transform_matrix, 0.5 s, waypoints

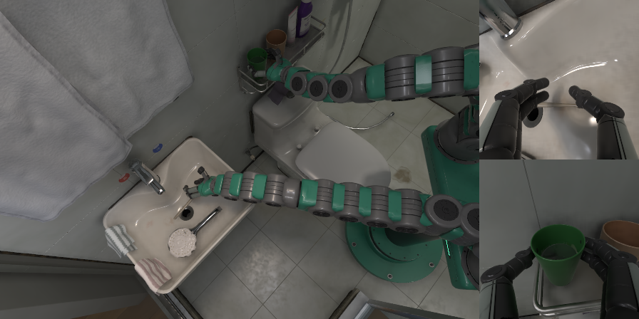R 782 -456 1025, 65 -68 -34, -72 -69 0, 63, tips 0 -41 145, 12 40 147, -12 38 147. L 1036 -40 802, 75 -18 -64, -53 -74 -41, 30, tips 0 24 145, 12 -23 147, -12 -23 147. Camera 741 279 1870, 10 -37 -92, -99 -5 -9
right matrix: 0.229 -0.725 0.650 0.782 -0.246 -0.689 -0.682 -0.456 0.942 -0.004 -0.336 1.025; gripper: 0.063; thumb: 0.000 -0.041 0.145; index: 0.012 0.040 0.147; middle: -0.012 0.038 0.147
left matrix: 0.402 -0.531 0.746 1.036 -0.646 -0.742 -0.179 -0.040 0.649 -0.410 -0.641 0.802; gripper: 0.030; thumb: 0.000 0.024 0.145; index: 0.012 -0.023 0.147; middle: -0.012 -0.023 0.147

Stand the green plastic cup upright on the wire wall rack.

right matrix: 0.229 -0.725 0.650 0.785 -0.246 -0.689 -0.682 -0.458 0.942 -0.004 -0.336 1.009; gripper: 0.049; thumb: 0.000 -0.018 0.140; index: 0.012 0.021 0.144; middle: -0.012 0.019 0.143
left thumb: 0.000 0.024 0.146; middle: -0.012 -0.024 0.146
